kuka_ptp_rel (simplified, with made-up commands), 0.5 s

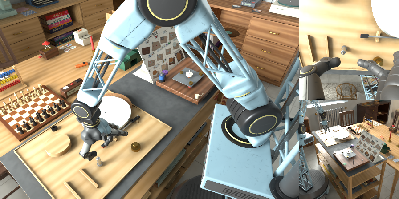R joints -28 34 -14 118 14 30 115, 605 157 934, -1 -1 -100, -36 -93 1, 45, tips 0 -36 158, 30 124 157, 0 33 160, -30 125 157. Torso joints 558. Base. Camera 223 590 1709, 25 -70 -67, -95 -32 -1

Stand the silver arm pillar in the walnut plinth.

PTP_REL {A1 -0.42, A2 1.74, A3 0.72, A4 -2.05, A5 0.53, A6 0.43, A7 0.14}
GRIP(45.5)
